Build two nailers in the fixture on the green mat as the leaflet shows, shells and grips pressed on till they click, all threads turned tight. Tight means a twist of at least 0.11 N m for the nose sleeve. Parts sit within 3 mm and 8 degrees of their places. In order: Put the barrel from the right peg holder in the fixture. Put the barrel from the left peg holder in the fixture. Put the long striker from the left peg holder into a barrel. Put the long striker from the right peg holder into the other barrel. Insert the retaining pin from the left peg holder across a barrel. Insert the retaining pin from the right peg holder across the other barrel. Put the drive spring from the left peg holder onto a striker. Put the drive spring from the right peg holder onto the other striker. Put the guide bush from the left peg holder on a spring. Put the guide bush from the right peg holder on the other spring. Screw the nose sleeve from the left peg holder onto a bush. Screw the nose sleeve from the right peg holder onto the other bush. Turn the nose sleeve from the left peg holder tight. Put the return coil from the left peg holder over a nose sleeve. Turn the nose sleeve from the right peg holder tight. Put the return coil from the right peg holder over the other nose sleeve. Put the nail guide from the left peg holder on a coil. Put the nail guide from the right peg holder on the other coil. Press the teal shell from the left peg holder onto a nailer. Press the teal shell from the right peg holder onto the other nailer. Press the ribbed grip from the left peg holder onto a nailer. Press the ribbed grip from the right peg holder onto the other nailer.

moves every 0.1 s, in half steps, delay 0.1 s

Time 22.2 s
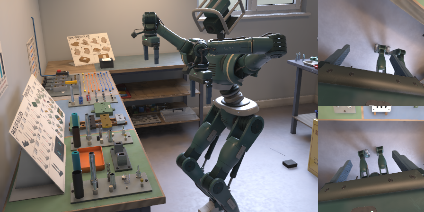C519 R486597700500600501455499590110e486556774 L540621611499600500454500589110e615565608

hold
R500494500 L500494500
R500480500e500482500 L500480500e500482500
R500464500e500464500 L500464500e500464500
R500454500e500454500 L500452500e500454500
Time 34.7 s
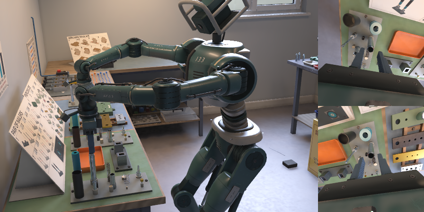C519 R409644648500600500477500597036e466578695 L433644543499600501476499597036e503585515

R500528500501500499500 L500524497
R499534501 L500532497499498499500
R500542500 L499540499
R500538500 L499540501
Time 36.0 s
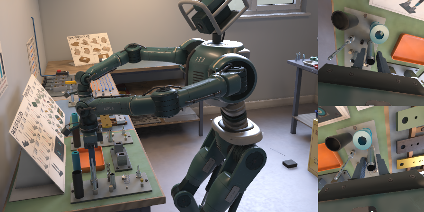C519 R408657648500600501477499597025e465584693 L433657542500600500476500597026e502592516

L500500500
hold
L500498500
L500482500
L500462500
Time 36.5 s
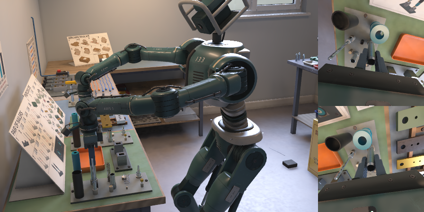C519 R408657648500600501477499597020e465584693 L433657542500600500476500597020e502592516

L503438506
Re501500499 L511426515e505458491
L524424539
L540434563
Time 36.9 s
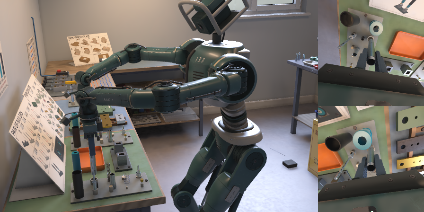C519 R408657648500600501478499597020e465584693 L434646544500600500475500597020e503586515

L549448580
L555466588
L558474591
L556480590e489480517
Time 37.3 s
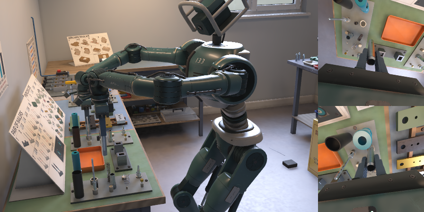C519 R408657648500600501477499597020e465584693 L444634560500600500476500597020e503580515

L549506580
L540536566
L526554540
L509554517
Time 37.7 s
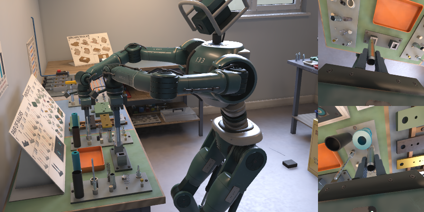C519 R408657648500600501477499597020e465584693 L455636577500600500476500597020e501579519

L503534503
L500510500
hold
L500500500500502500500
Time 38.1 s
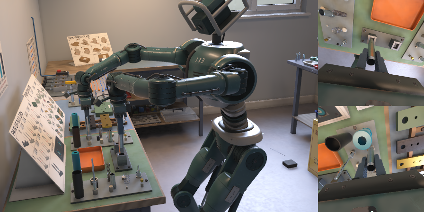C519 R408657648500600501477499597020e465584693 L456643580500600500476500597020e500583519

hold
hold
L500502500
L497506500
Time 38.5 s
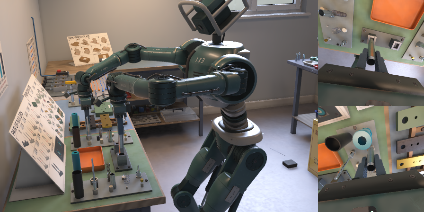C519 R408657648500600501477499597020e465584693 L456644580500600500476500597020e500583519

L497512500500498500500
L499516501
L500518500
L500518500
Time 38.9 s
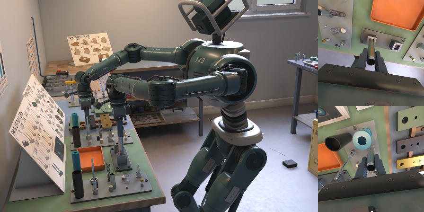C519 R408657648500600501477499597020e465584693 L456646580501600500476500597020e500585520

L500520500
L500518500
L500510500
hold
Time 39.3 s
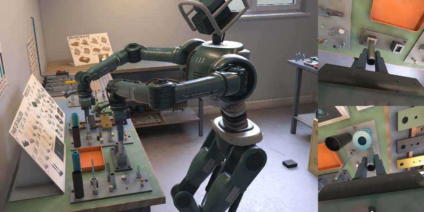C519 R408657648500600501477499597020e465584693 L455650580501600500476500597020e499587520

hold
R500480500 L500502500500500500512
R501460499 L500498500
R505436494 L501472499
R515422484 L500438494e505462494
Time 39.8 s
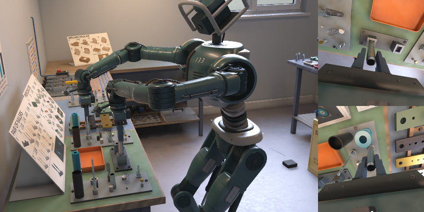C519 R408653648500600501477499597020e465582694 L455651580501600500476500597032e499587520

R537424463 L494414483
R558440442e507458498 L489406468
R571458429e505462491 L481414444
R577472425499500499500e501474484 L474434425
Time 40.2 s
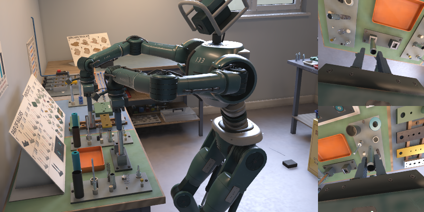C519 R416638640500600501477499597020e466573694 L454634576500600500476500597032e501578518

R580478422e499478477 L469460409
R580478422e497478468 L466482401
R579480420e497478462 L464498397
R576486423e497482456 L464508397
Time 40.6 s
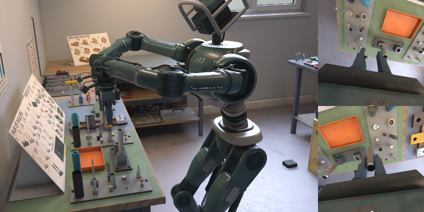C519 R433633624500600501477499597020e466568690 L448624557500600501476499597032e507575511

R571510432e495494455 L464512397499500501500
R557538444e493510458 L465516400
R534556466e490522472 L469536415
R515556487e492522485 L477556433
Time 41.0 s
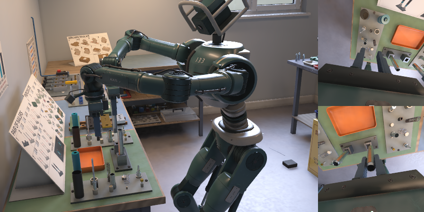C519 R447634610500600501477499597020e465566680 L442625537500600501476499597032e510577508

R504536498 L486566460
L494562483
L498538496
hold
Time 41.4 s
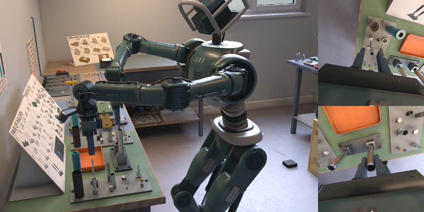C519 R450643607500600501478499597020e464570678 L437639525500600500476500597032e510583507

hold
hold
hold
R497504500 L500522500500500500491
R497508500 L501542501
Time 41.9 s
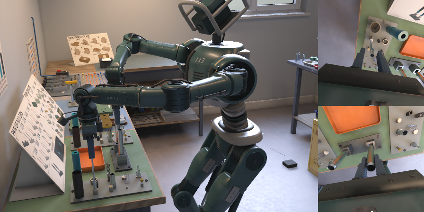C519 R450643607500600501477499597020e464570678 L437640525500600500476500597032e510584507

R499514499 L501548501
R500516500 L500540500
R500518500 L500524500
R500518500
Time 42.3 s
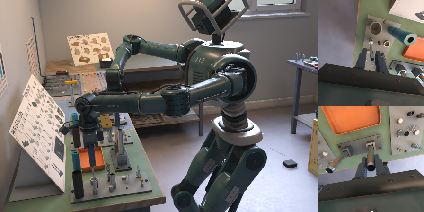C519 R449646607500600501477499597020e464571678 L437649525500600500476500597023e510588507

R500520500
R500518500
R500512500
hold
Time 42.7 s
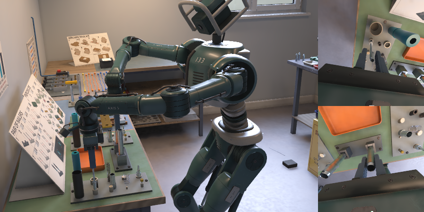C519 R449650607500600501477499597020e463573677 L437650525500600500476500597023e510589507

hold
R500502500500500500512 L500500500500500500476
hold
hold
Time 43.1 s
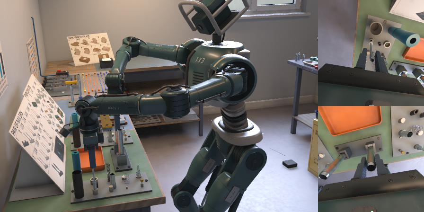C519 R449651607500600501477499597028e463574677 L437650525500600500476500597017e510589507

hold
hold
hold
R500494500 L500498500
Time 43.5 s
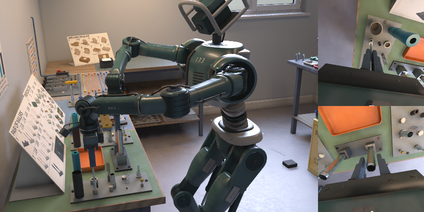C519 R449651607500600501477499597032e463574677 L437650525500600500476500597005e510589507

R500468500 L500484500
R499438501 L500464500
R493414505 L500446503e503472500
R481404512 L503436508e504468498
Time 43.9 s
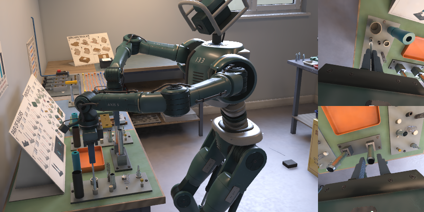C519 R449642608500600501477499597032e464571678 L437645525500600500476500597005e510587507

R457412526 L508426527e501464501
R435432541 L515422546e503460503
R419462550 L521430566
R410490556 L526444575
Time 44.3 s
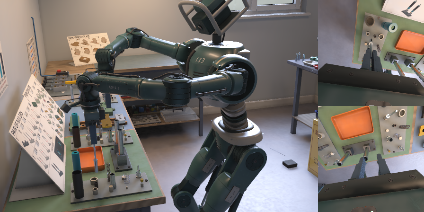C519 R438624614500600501477499597032e466564683 L440629532499600500476500597005e510579507

R406508558501502501500 L528452582
R409520558 L528454585
R426540548 L528454585
R441558538 L528454585
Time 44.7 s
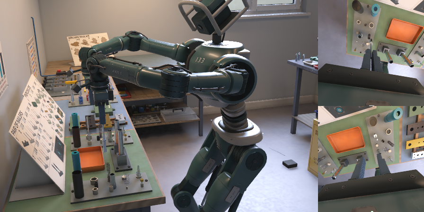C519 R419627626500600501478499598032e465568685 L446619550500600500476500597005e509574510

R463568523 L528454585e482470532
R485562508 L529456584e483468533
R496538502 L531454585e482470538
L529460581e482472540
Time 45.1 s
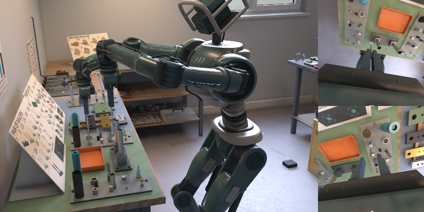C519 R412640630500600501478499598032e464575684 L452609569500600500476500597005e505568516

L519492559
L510522531
L503524511
hold
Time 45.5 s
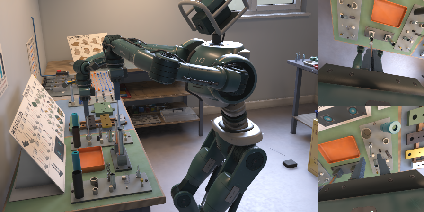C519 R412640631500600501478499598032e463576684 L455608579500600500476500597005e502566522

hold
R500500500
R500504500500500500491 L499502499
R500522500 L500508500
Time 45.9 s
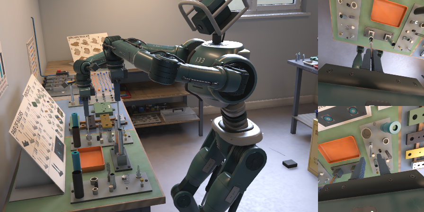C519 R412640630500600501478499598032e463576684 L455609580500600500476500597005e502566522

R500542500 L501512499
R500548500e497518494 L500516500
R501540499e498512496 L500520500
R500522500 L500528500
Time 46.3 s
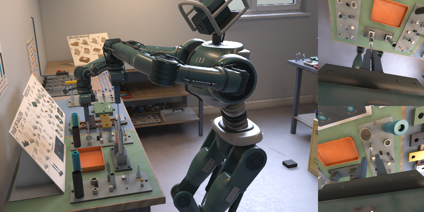C519 R412649630500600501478499598023e463579683 L455612580500600500476500597005e502567522

L500534500
L500540500
L500540500
L500538500
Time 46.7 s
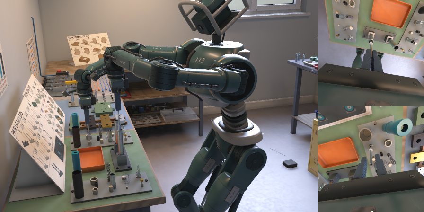C519 R412650630500600501478499598023e463580683 L455620580500600500476500597005e501571521

L500534500
L500536500
L500540500e500512497
L500538500
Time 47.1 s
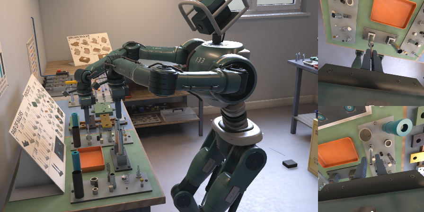C519 R412650630500600501478499598023e463580683 L455628580500600500476500597005e500575520

L500532500
L500526500
L500518500
L500516500
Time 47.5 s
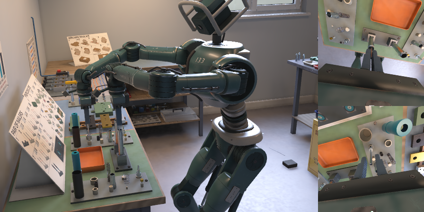C519 R412650630500600501478499598023e463580683 L455635580500600500476500597005e500578520

L500516500
L500516500
L500514500
L500510500
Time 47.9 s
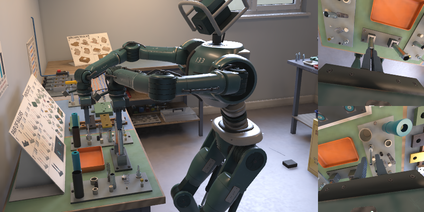C519 R412650630500600501478499598023e463580683 L455638580500600500476500597005e500580520

hold
hold
L500500500
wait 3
R500500500500500500476 L500500500500500500517
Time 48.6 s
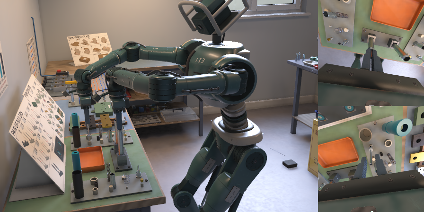C519 R412650630500600501478499598023e463580683 L455639580500600500476500597005e500580520

hold
hold
hold
hold
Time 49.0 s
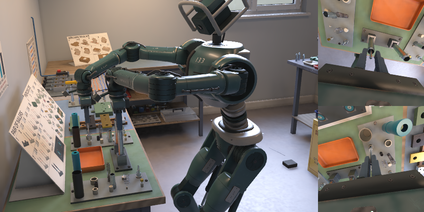C519 R412650630500600501478499598005e463580683 L455639580500600500476500597022e500580520

hold
R500494500 L500490500
R500478500 L501464499
R501460501 L508444488501500496500
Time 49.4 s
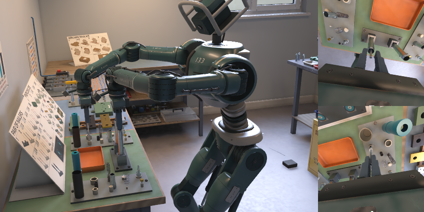C519 R412650630500600501478499598005e463580683 L455637580500600500476500597022e500580520

R503444500 L520438464502500489500
R511432494 L533460441505500480500
R525422482 L541502426506500476500
R538418473 L543540420507500474500e539526449
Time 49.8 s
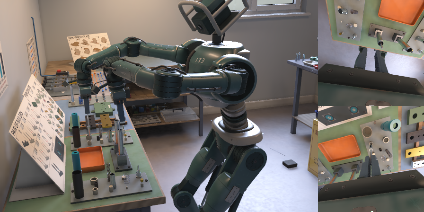C519 R413639630500600501478499598005e464575684 L459627572508600502476500597022e504576515

R552428467 L543554420507500474500
R563438460 L543558423505500474500
R569442457 L542558425505500474500
R570442456e512458490 L542560425505500474500
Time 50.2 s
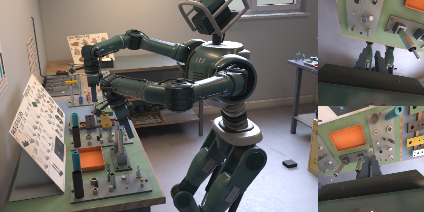C519 R426621622499600501478499598005e466566685 L470638553529595508476499597022e512583505

R570444453e514458485 L541562426506500476500
R570446456 L535566435505500480500
R570444456 L528574449504500484500
R561458461 L518576468502500489500
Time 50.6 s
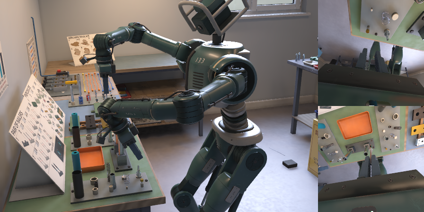C519 R441609612499600502478498598005e469557682 L478653538544589512475499597022e519591499

R541496473 L509570484500500494500e495522506
R519522488 L503554494e495516506
R507518498 L500528500
hold
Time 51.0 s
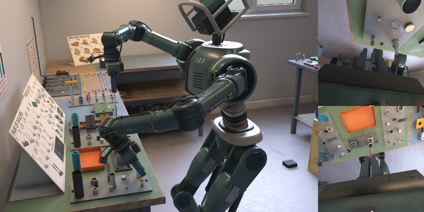C519 R449608607500600502478498598005e469555679 L480666535548587513475500597022e519596499

hold
R499500499 L500498500500500500500
R499502499 L499504499
R500506500 L499518499
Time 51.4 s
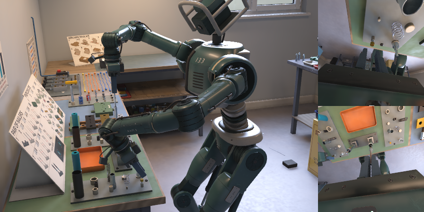C519 R449609607500600501478499598005e469555679 L480666535548587512475500597022e519597499

R500512500497500500500 L500528500
R500516500 L501528501
R500520500 L500520500
R500528500 L500510500
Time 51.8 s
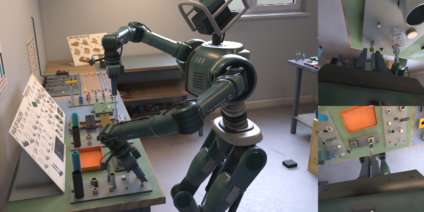C519 R449611607500600500478500598005e469556680 L480671535548587512475500597022e519599500

R500536500
R500540500
R500540500e494512497 L500500500
R500538500e496508496
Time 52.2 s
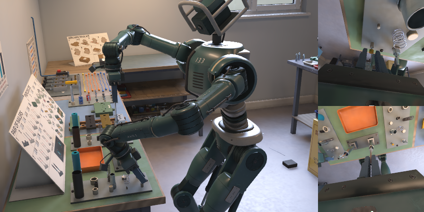C519 R449619607500600500478500598005e467560680 L480672535548587512475500597022e518600500

R500536500
R500538500
R500540500
R500538500
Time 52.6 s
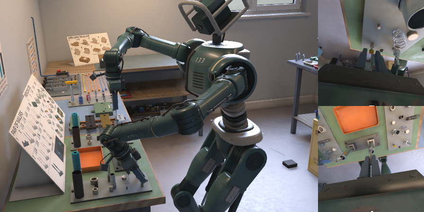C519 R449628607500600500478500598005e466562679 L480672535548587512475500597022e518600500

R500532500
R500524500
R500518500
R501518499
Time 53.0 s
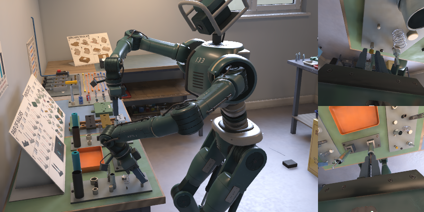C519 R449634607499600500478499598005e465566679 L480672535548587512475500597022e518600500

R500518500
R500516500
R500514500
hold
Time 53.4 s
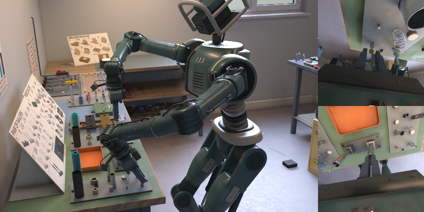C519 R449638607499600501478499598005e465568679 L480672535548587512475500597022e518600500

hold
R500502500500500500517 L500500500500500500478
hold
hold
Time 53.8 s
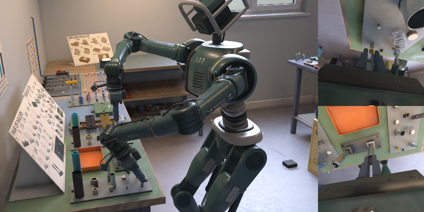C519 R449639607499600501478499598012e465568679 L480672535548587512475500597013e518600500

hold
R500498500
R500476500 L500486500
R502448504501500499500 L500466500
